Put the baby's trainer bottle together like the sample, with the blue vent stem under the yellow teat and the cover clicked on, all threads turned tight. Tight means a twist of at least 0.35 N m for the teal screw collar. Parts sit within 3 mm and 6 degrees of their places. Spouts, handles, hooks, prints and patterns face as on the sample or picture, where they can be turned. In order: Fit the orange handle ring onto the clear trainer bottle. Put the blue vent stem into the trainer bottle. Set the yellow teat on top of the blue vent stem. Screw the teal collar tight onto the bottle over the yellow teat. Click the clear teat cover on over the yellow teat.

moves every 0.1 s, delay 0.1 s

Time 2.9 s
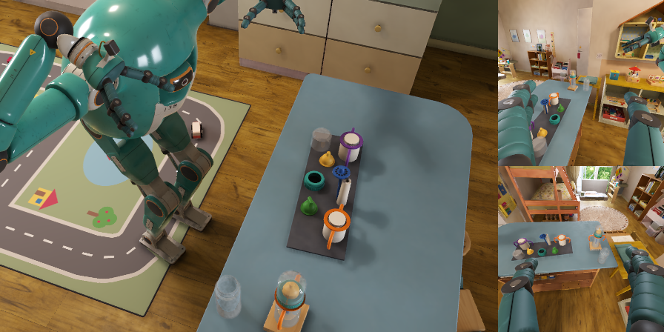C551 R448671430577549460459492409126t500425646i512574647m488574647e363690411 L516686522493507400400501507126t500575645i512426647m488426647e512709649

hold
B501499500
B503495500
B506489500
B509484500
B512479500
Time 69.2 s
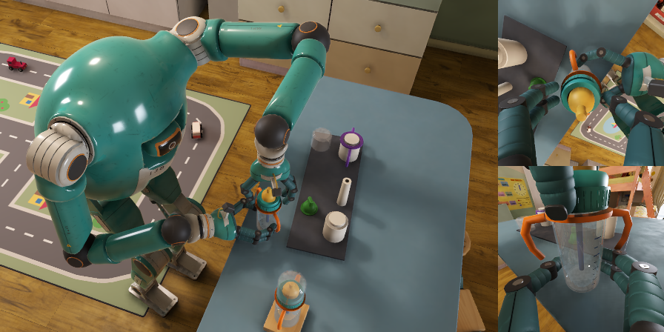C551 R511765421593523529529500404050t500466645i512534646m488534647e389784411 L512742422500600499403500477065t500542645i512460646m488460646e537679493

L500500500500448500500
L500500499499447500500
L500499499499448500500e496489499
L500499500500448499500
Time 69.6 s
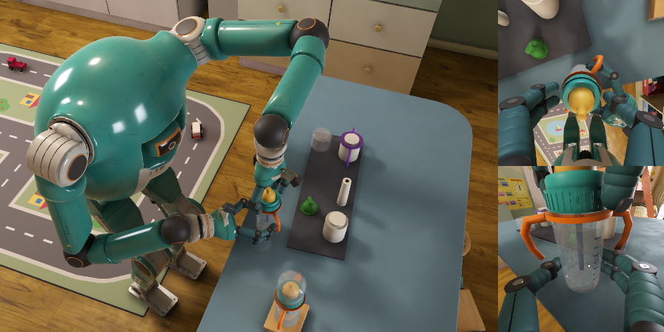C551 R511765421593523529529500404050t500466645i512534646m488534647e389784411 L512742422500600499448499415065t500542645i512460646m488460646e536677493

L500499499500448499500
L500500499499448500500
L501500500499448500500
L501500500500448500500e495489498
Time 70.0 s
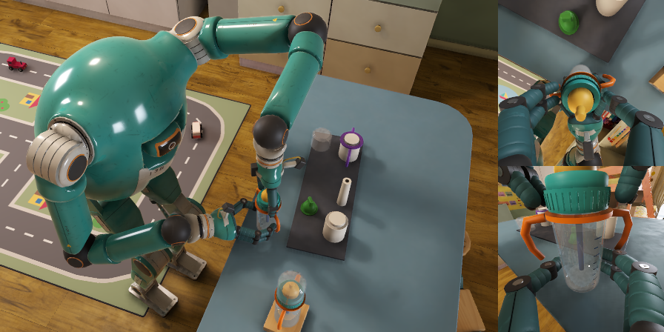C551 R511765421593523529529500404050t500466645i512534646m488534647e389785411 L512742422501600499525499403065t500542645i512460646m488460646e535672492

L500500499500448499500
L500499499500451499500
L501500500499470500500
hold
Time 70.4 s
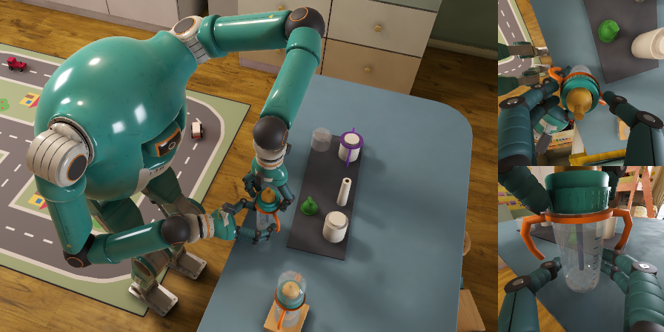C551 R511765421593523529529500404050t500466645i512534646m488534647e389785411 L512741422501600501583499444065t500542645i512460646m488460646e533668491

L500500500500499500500
Lt500496500i500504500m500504500
L500499500500500500500t500495500i500505500m500505500
Lt500495500
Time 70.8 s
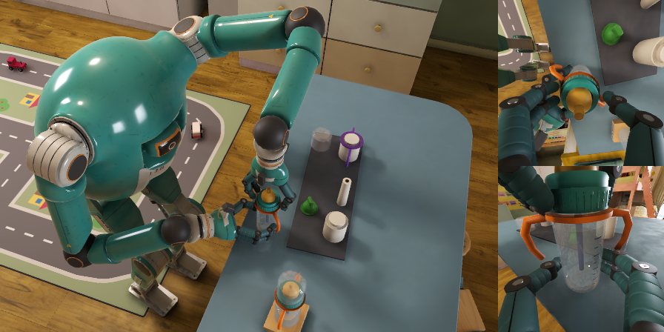C551 R511765421593523529529500404050t500466645i512534646m488534647e389785411 L512741422501600500585499447062t500540645i512461646m488461646e532668491

L500500500t500495500i500505500m500505500
Lt500495500i500505500m500505500
Lt500495500
Lt500495500
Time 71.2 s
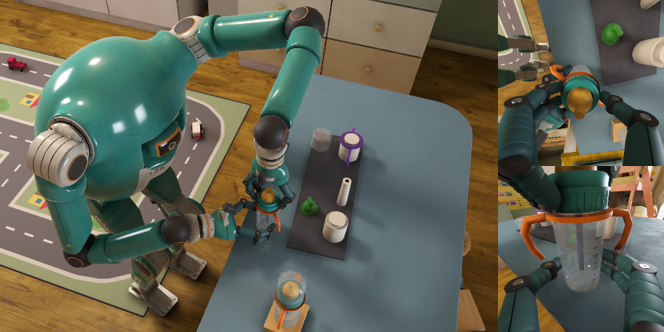C551 R511765421593523529529500404050t500466645i512534646m488534647e389785411 L512741422501600500585499447052t500535645i512466646m488466646e533668491

Lt500482496i500513498m500513498
Lt500471490i500523494m500523494
Lt500467488i500526493m500526493
L500500500500503500500t500467487i500528492m500528492
L500500501500520500500
L500500501500538500500
